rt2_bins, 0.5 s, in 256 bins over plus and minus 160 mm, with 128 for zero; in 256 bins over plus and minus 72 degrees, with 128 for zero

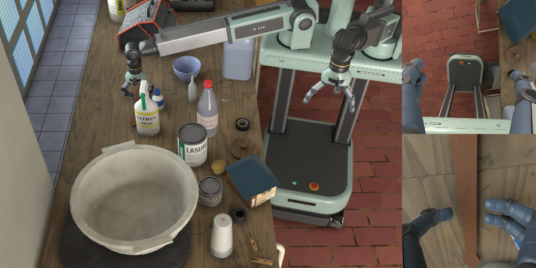R 292 -797 18, 0 0 -100, -17 98 0, 41, tips 0 -30 130, 12 29 131, -12 28 131. L 547 -30 371, 0 0 -100, 0 -100 0, 126, tips 0 75 145, 12 -74 147, -12 -74 147. Camera 1766 -192 1449, -67 -15 -73, -22 98 0

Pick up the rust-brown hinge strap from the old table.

0 128 128 116 128 128 128 171 128 128 128 128 128 128 128 128 128 128 128 128 128 128 128 0 128 128 128 128 128 128 128 128 128
